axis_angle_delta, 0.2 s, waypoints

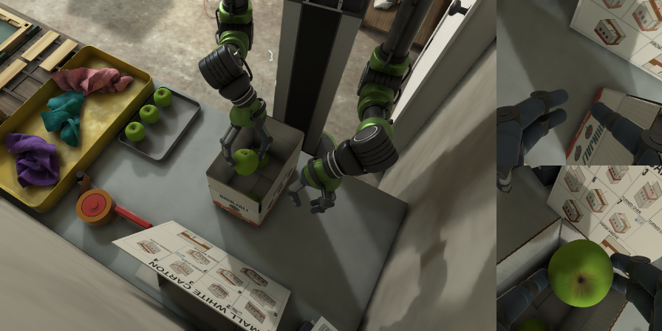R 472 -41 286, 61 17 -77, 57 -77 28, 59, tips 0 -38 145, 12 40 147, -12 37 147. L 521 138 251, 29 -8 -95, 21 -97 14, 23, tips 0 21 145, 12 -20 147, -12 -20 147. Base. Camera 838 112 1062, -40 -16 -90, -36 93 -1

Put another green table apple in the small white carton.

right position: 0.3 0.2 -4.2; rotation: -0.78 0.59 0.21 4.8; gripper: 4.4; thumb: 0.0 1.1 -0.2; index: 0.0 -1.0 -0.1; middle: 0.0 -1.0 -0.1
left position: 0.0 0.0 0.0; gripper: 2.3; thumb: 0.0 0.0 0.0; index: 0.0 0.0 -0.1; middle: 0.0 0.0 0.0
base: 0.0 0.0 0.0
